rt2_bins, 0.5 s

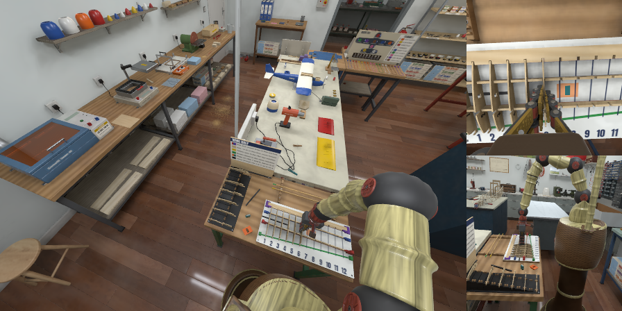R 476 54 48, -1 0 -100, 27 -96 0, 2. Base. Camera 41 236 1040, 51 36 -78, 58 -82 0

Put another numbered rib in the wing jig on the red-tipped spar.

0 128 128 127 128 128 128 230 128 128 128
